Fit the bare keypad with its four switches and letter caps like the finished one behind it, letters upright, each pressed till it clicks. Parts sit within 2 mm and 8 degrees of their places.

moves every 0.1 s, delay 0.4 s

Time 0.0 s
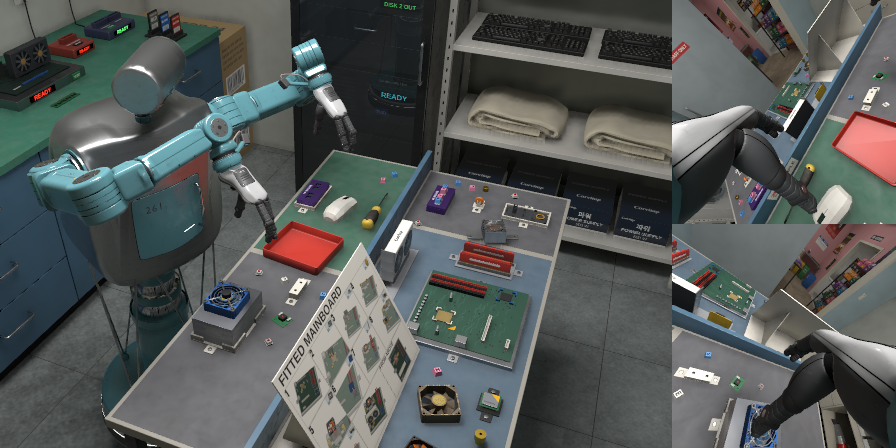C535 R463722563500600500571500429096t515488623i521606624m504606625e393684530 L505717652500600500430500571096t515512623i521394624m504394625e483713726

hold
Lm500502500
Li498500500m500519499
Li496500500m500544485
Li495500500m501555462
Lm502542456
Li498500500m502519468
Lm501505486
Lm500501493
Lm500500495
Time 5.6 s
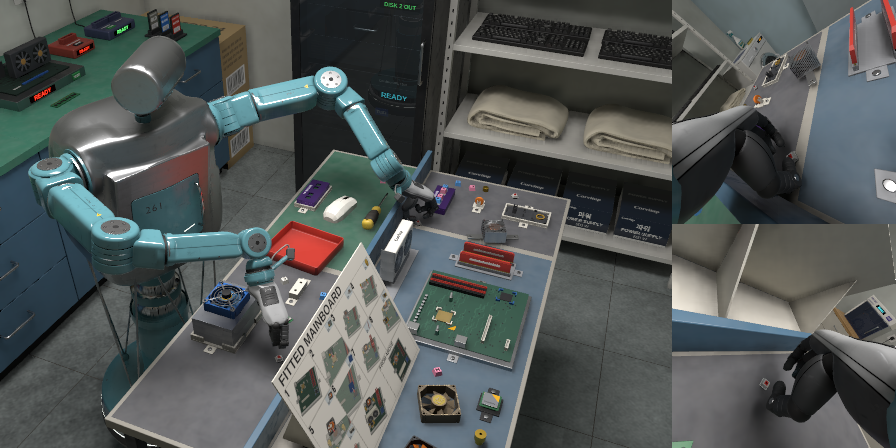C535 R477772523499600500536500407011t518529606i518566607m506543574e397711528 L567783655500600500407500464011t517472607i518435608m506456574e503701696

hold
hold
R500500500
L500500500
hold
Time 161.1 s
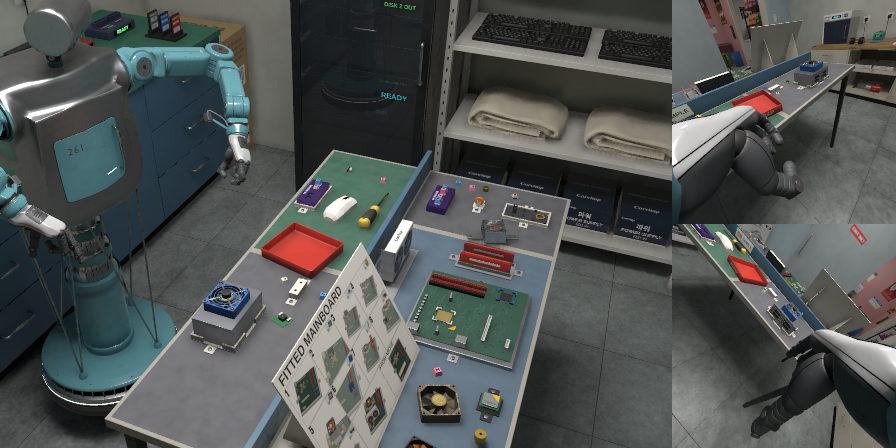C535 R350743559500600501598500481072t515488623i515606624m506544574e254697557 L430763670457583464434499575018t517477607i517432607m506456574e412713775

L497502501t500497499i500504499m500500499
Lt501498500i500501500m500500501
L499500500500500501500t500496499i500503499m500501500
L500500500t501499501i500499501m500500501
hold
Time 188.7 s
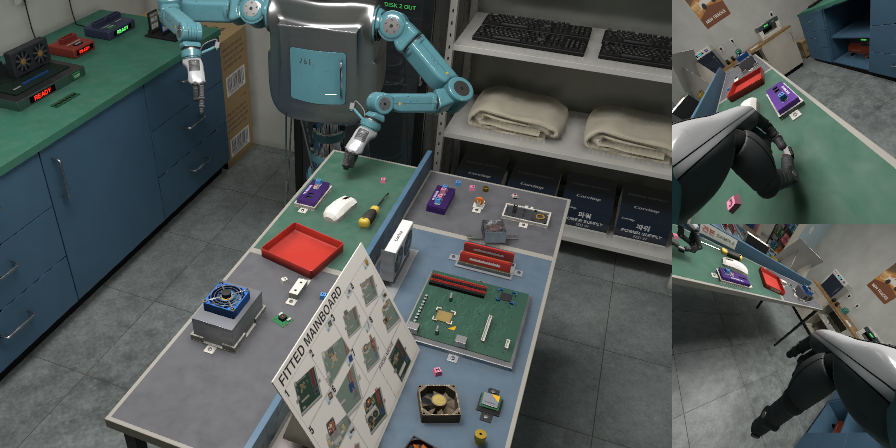C535 R399743761500600500517500401072t515488623i515606624m506544574e364697851 L518779722486599506540500592003t517467607i518442608m507455563e604739771

L497502496489500472500
L497502496489500475500
L498502497491500479500
L499502498493500483500e480498492
L499502498495500489500
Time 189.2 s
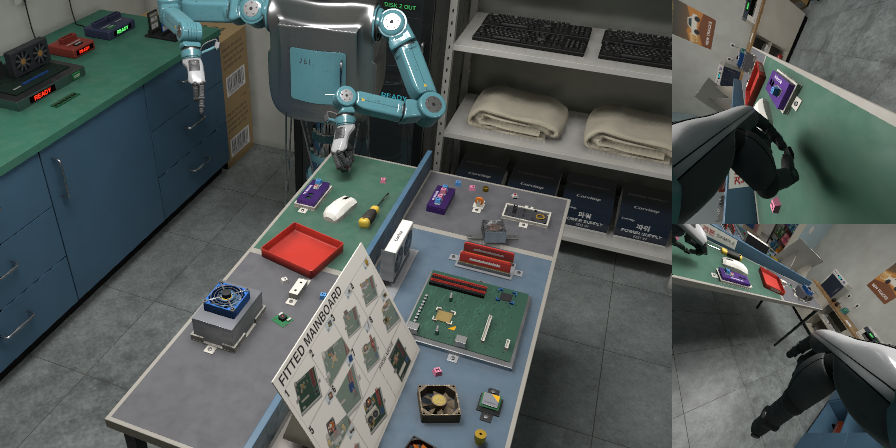C535 R399743761500600500517500401072t515488623i515606624m506544574e364697851 L518779718541590483539500592003t517467607i518442608m507455563e582746758

L499501498497500493500
L500502499
L500504500
L500507500
L500509500
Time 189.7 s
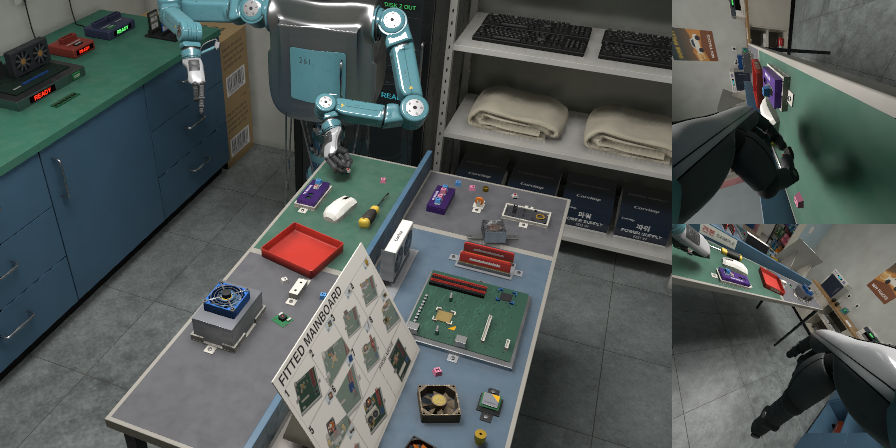C535 R399743761501600500517500401072t515488623i515606624m506544574e364697851 L518779716565571472539500592003t518467607i518442608m507455563e569746753

L500509501
L500508501
L500507500
L500505500
hold
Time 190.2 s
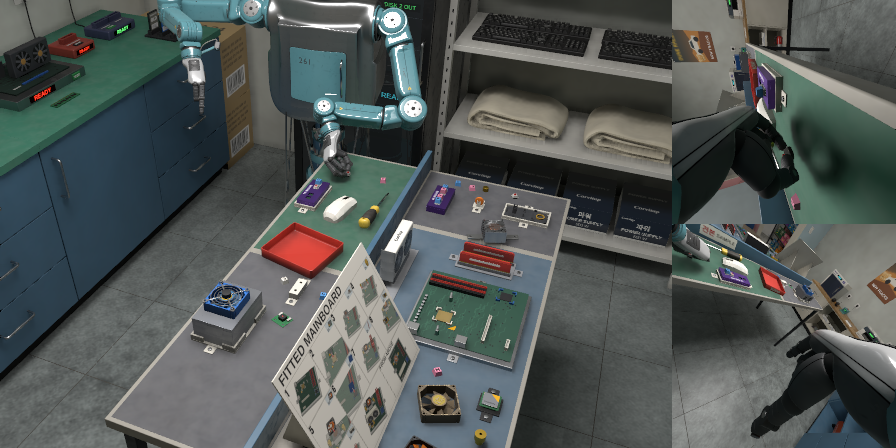C535 R399743761501600500517500401072t515488623i515606624m506544574e364697851 L518782716567568472539500592003t518467607i518442608m507455563e568747754

hold
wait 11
L501503500500501500500t501498499i501504498
L501504500t500499500i500501500
Lt500501500i500499500
Lt500502500i500498500
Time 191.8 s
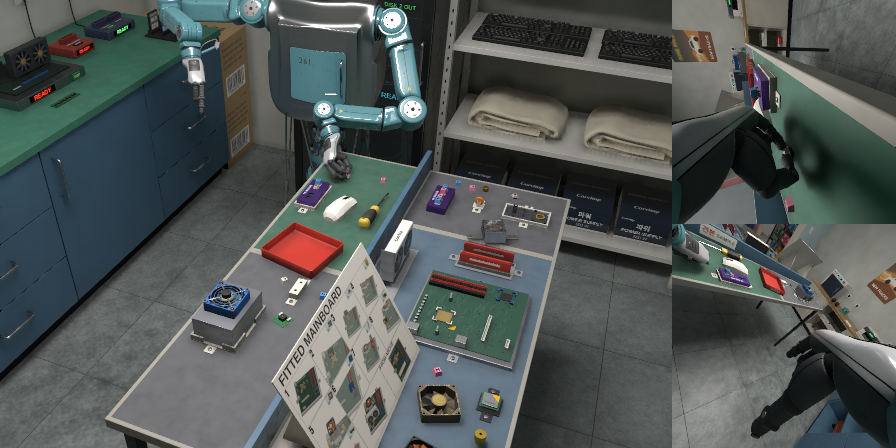C535 R399743761501600500517500401072t515488623i515606624m506544574e364697851 L518784716567568472539500592003t517467607i518442608m507455563e568748754

Lt501503500i500498500
L501500500t500503500i499497500
L500493500t500507500i499492500m500501503
L500485500t499505500m500501506
L499481500t500502500m500500507
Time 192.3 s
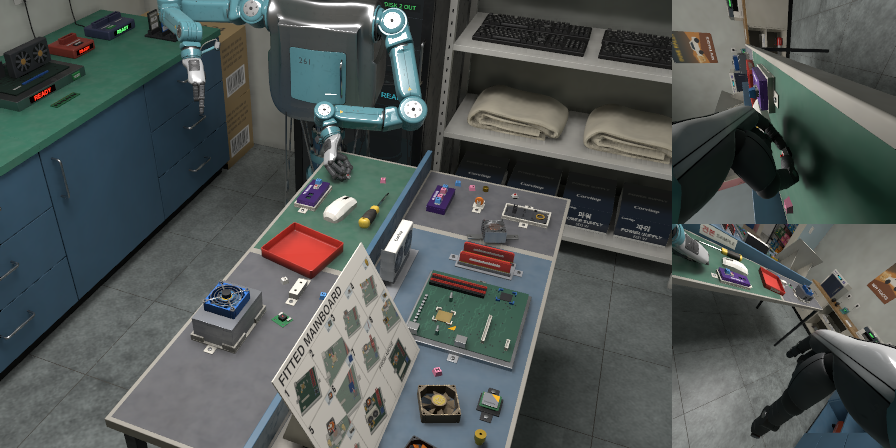C535 R399743761501600500517500401072t515488623i515606624m506544574e364697851 L518785716567569471540500592005t517468607i518441608m507455563e568748755

L500482499m500500506e499503502
L500488499502500504500m500500506e503506507
L501494500504500509500
L502495499507500516500
L502495499510500522500
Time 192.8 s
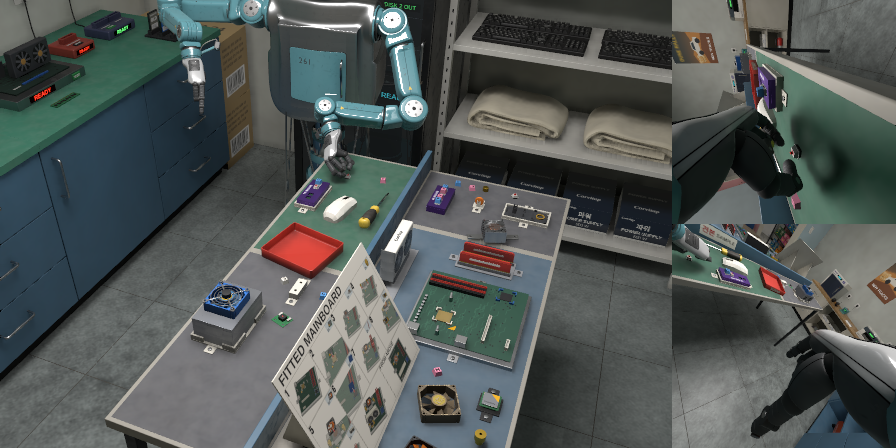C535 R399743761501600500517500401072t515488623i515606624m506544574e364697851 L518781716567569471540500592015t517475607i517433608m507456567e568747754

L503494499512500526500
L503494499512500528500
L503494499512500528500
L503495499511500525500
L502497499508499519500
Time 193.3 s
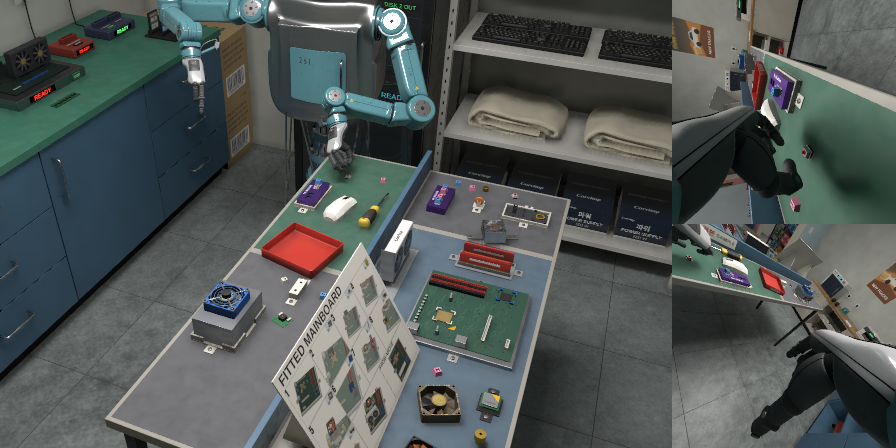C535 R399743761501600500517500401072t515488623i515606624m506544574e364697851 L518776716550584479540500592015t517474607i517432608m507456574e575749757

L501498499505499513500
L501499499503500507500
hold
hold
hold
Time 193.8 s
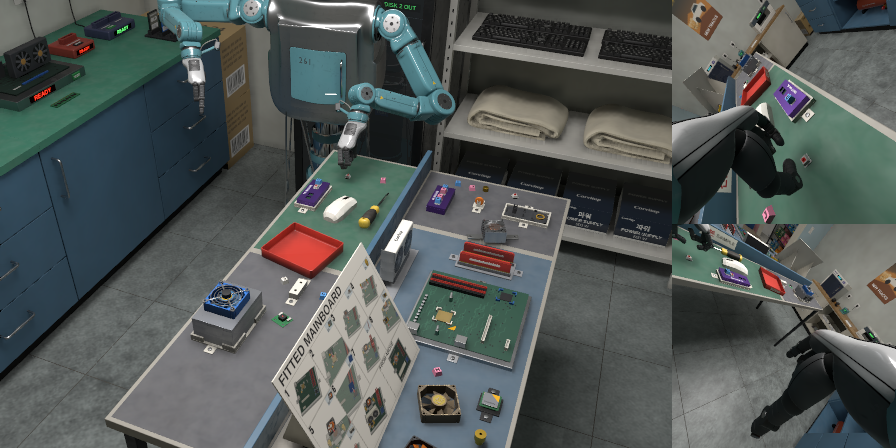C535 R399743761501600500517500401072t515488623i515606624m506544574e364697851 L517774716506600498540500592015t517474607i517432608m507456574e590747765

hold
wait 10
L503500501 B501499499
L509500501500499500500 B502496496
L514500502500498500500e515492504 B503492493
L518500503500498500500 B504490490
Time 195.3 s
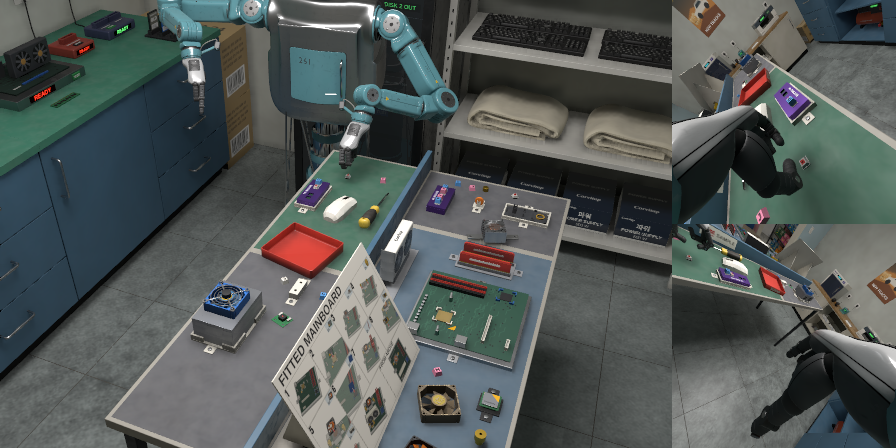C535 R399743761501600500517500401072t515488623i515606624m506544574e364697851 L517774716500600500540500592015t517474607i517432608m507456574e592746766

L522500503500498500500 B504489489
L523500503500498500500 B504489488
L521500503500498500500 B504490489
L515500502500498500500 B504492492
L510500501 B503494495
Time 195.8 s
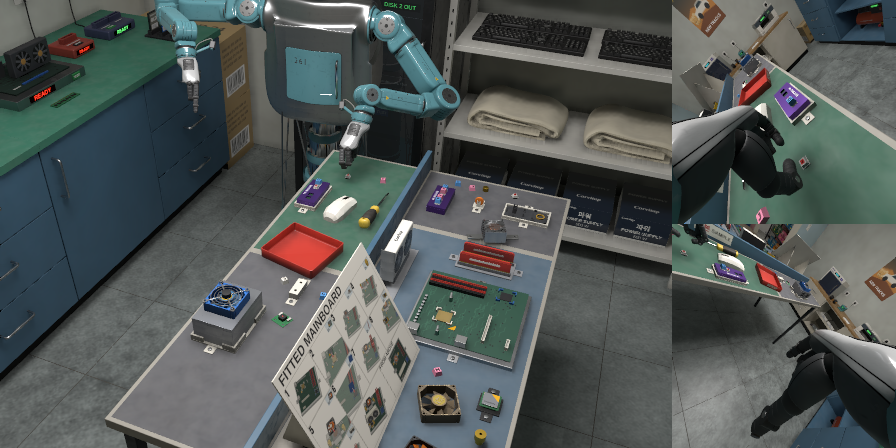C535 R393743763501600500515500401072t515488623i515606624m506544574e361697853 L517774716500600500540500592015t517474607i517432608m507456574e593744766

L505500500
hold
hold
hold
hold
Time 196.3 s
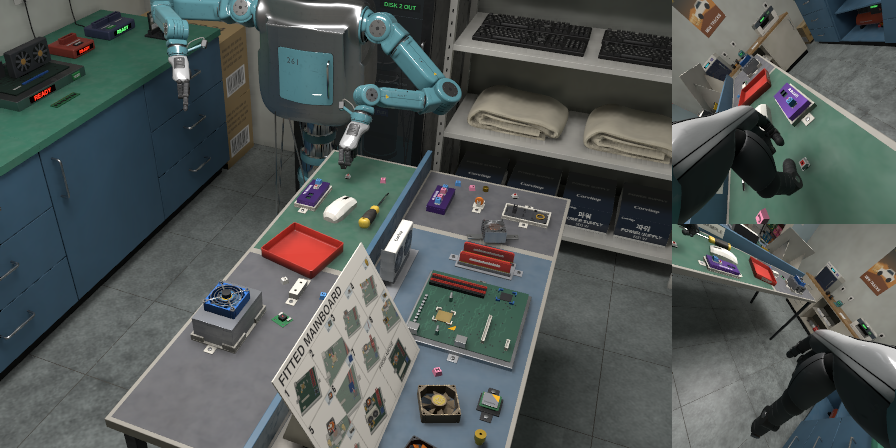C535 R386743766501600500512500401072t515488623i515606624m506544574e356697857 L517774716500600500540500592015t517474607i517432608m507456574e594739766

hold
hold
hold
hold
hold
hold
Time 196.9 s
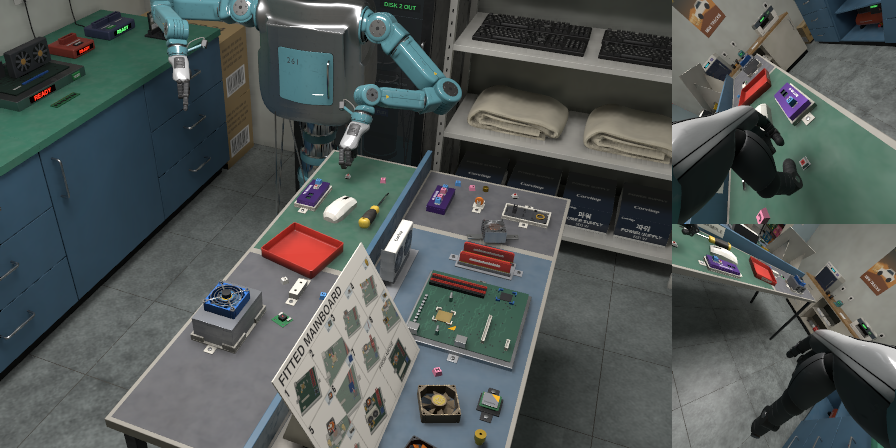C535 R387743766501600500512500401072t515488623i515606624m506544574e356697857 L517774716500600500540500592015t517474607i517432608m507456574e594738766

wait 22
L500501500
L500505500
L499511501500499500500
L499518501500498500500
L499523501500497500500
L500522501
L500516500
L500509500
hold
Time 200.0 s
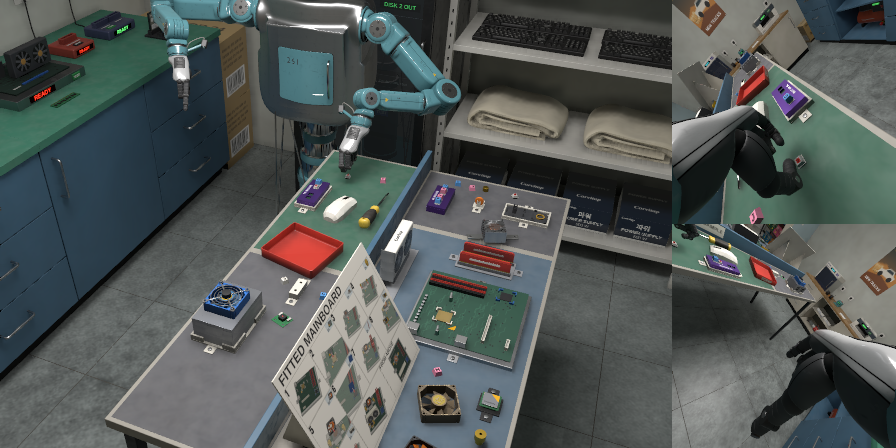C535 R387743766501600500512500401072t515488623i515606624m506544574e356697857 L517778716500600500539500592015t517474607i517432608m507456574e594740768

L500501500
hold
hold
hold
hold
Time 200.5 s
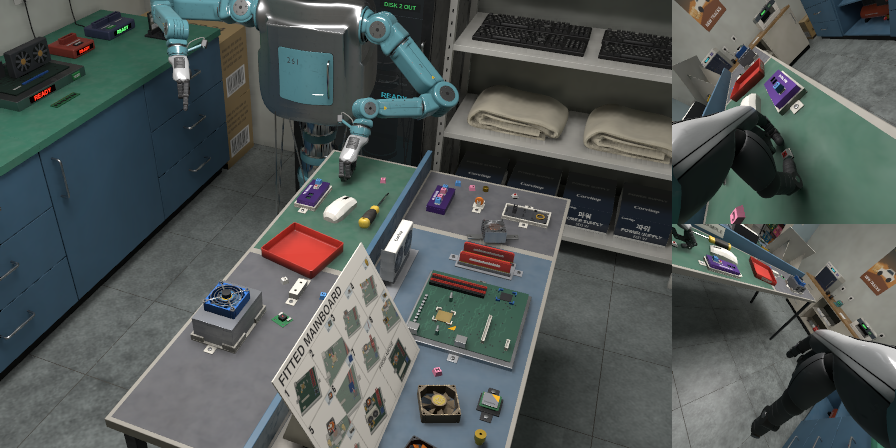C535 R387743766501600500512500401072t515488623i515606624m506544574e356697857 L517786716500600500537500593015t517474607i517432608m507456574e593743770

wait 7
Lt500496500i500505500
Lt500495500
Li501506500
Li501506499
Li501506499
Lt500499500i500505500
Lt500497499i500505500
Lt500496499i500505500
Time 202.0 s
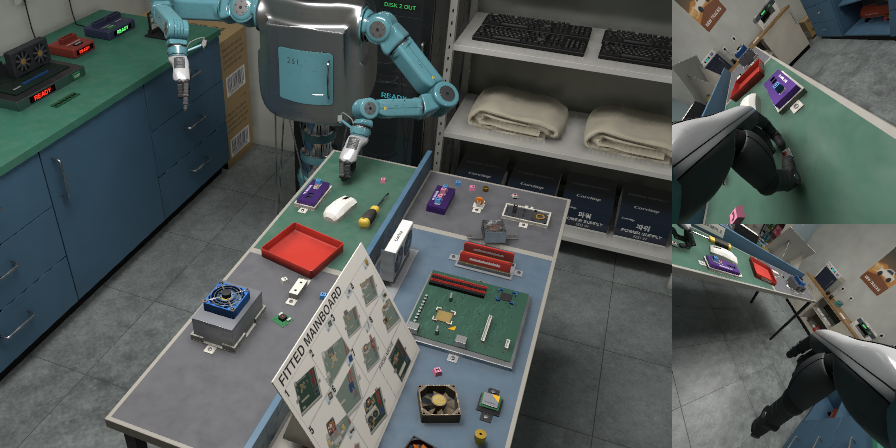C535 R387743766501600500512500401072t515488623i515606624m506544574e356697857 L517786716500600500537500593008t517470607i518437608m507456574e593743770

Lt500499499i500501499
Lt501497497i501503497m500500498
Lt501496497i501504497m500500497
Lt501494497i501506497m500500497
Li501507497m500500497
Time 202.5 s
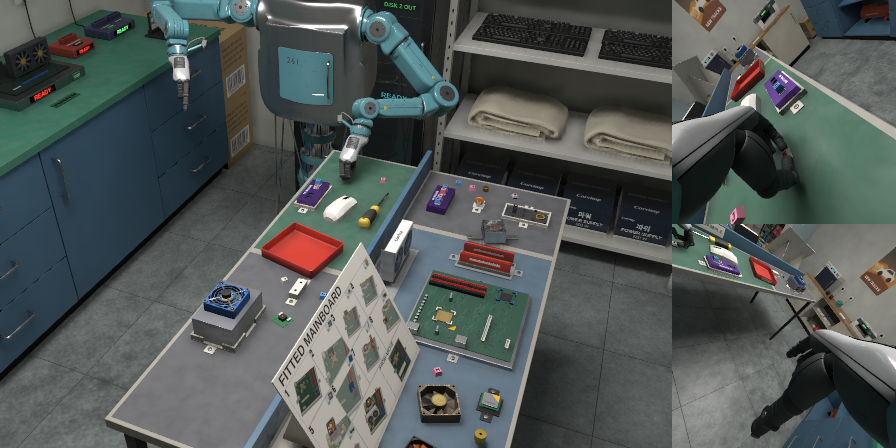C535 R387743766501600500512500401072t515488623i515606624m506544574e356697857 L517785716500600500537500593004t517468607i518443609m507456574e593743770

Lm500500497
Lm500500497
Lm500500497
hold
Lm500500497
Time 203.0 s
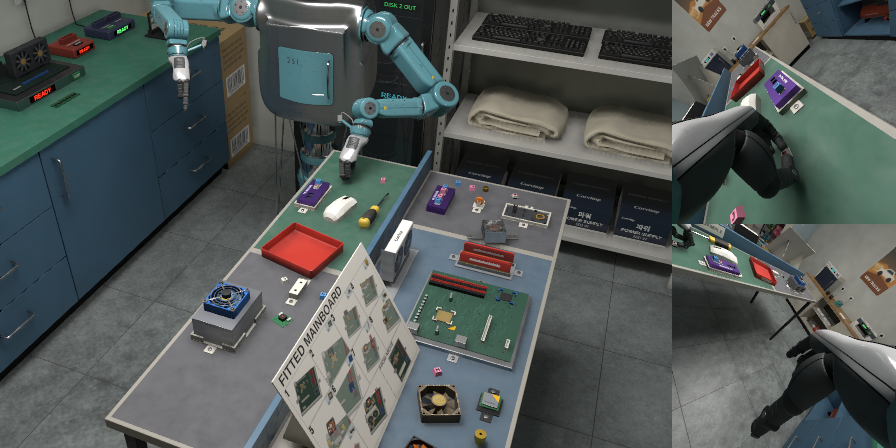C535 R387743766501600500512500401072t515488623i515606624m506544574e356697857 L517786716500600500537500593003t518467606i518443608m507456570e593743770

L500498500500499500500
L500491500500498500500m500500497
L499481499500492500500
L498471497500482500500
L494467492500473500500
L487470484500469500500
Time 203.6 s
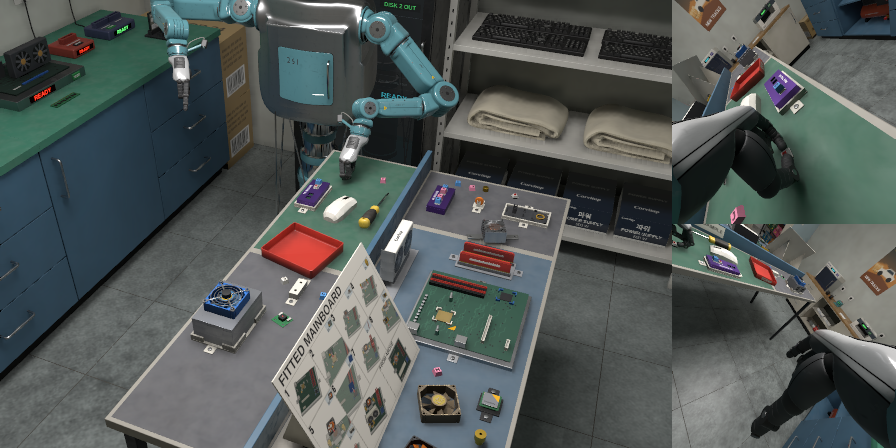C535 R387743766501600500512500401072t515488623i515606624m506544574e356697857 L517785716500600500536500593002t518467607i518443608m507456565e593743770

L481478477500467500500
L478487473500467499500e439507470
L475493474500471499500e457483461
L478497477499476500500e480458453
L485499479499479500500e488452458
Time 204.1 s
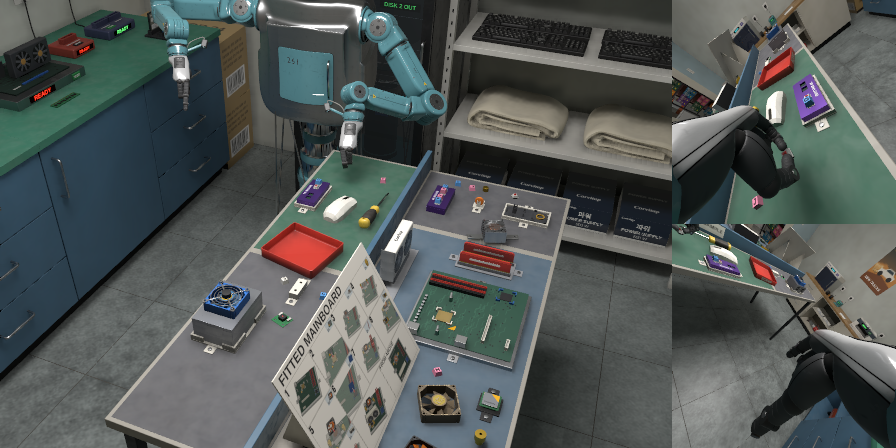C535 R387743766500600500512500401072t515488623i515606624m506544574e356697857 L514772713499600500502500600002t518467607i518443608m507456563e580748763

L487500480500480500500e483458467
L482500476500476501500e468462472
L477501472500471501500e455467478
L476502470500469500500e446475487
L477504471500471500500e442485497
